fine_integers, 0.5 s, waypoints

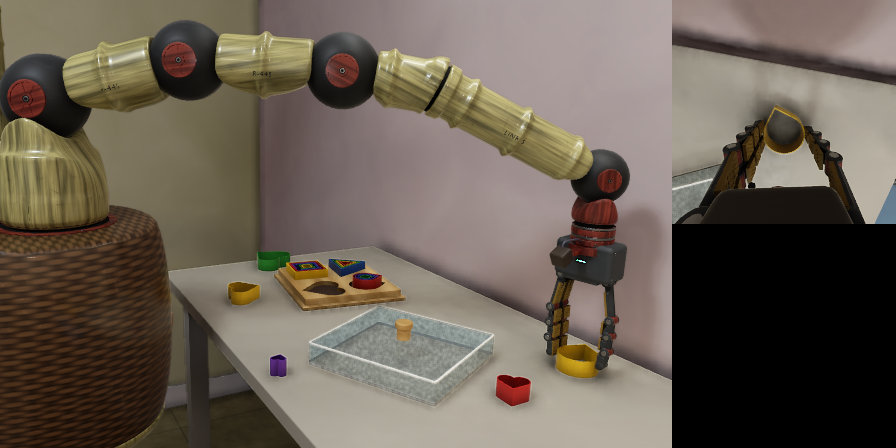R 735 -454 35, 0 1 -100, 16 -99 -1, 63. Base. Camera -90 -1054 446, 51 83 -22, 86 -52 2
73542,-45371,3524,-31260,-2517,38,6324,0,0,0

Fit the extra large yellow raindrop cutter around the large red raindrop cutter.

73499,-45046,6507,-31252,-2487,95,6246,-12,-15,-1
